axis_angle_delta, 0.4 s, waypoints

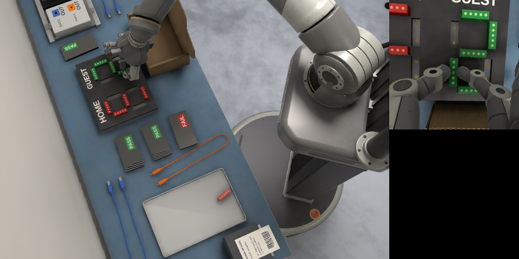R 680 -59 62, 33 19 -92, 61 -79 5, 9, tips 0 -18 176, 30 107 171, 0 14 178, -30 125 157. Camera 285 505 1365, 8 -30 -95, -97 -25 0

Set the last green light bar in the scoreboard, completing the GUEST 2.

position: 0.0 0.0 -0.2; rotation: -0.79 0.58 -0.20 0.3; gripper: 0.0; thumb: 0.0 0.1 0.0; index: 0.0 0.1 0.0; middle: 0.0 -0.1 0.0; ring: 0.0 0.1 -0.1
